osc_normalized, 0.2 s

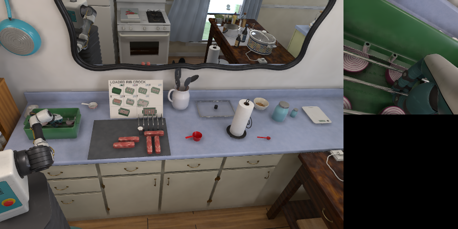R 641 -238 33, 4 9 -100, 82 -57 -2, 0, tips 15 43 124, 24 51 126, 7 52 124, -10 43 56, -22 42 51. Base. Camera -809 -356 1312, 64 -38 -66, -45 -89 7

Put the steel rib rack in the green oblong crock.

[0.006, -0.001, 0.003, 0.000, 0.000, 0.000, 1.00, -0.010, -0.047, 0.013, 0.009, 0.035, 0.011, 0.004, 0.021, 0.007, 0.000, 0.000, 0.000, 0.000, 0.000, 0.000, 0.000, 0.000, 0.000]
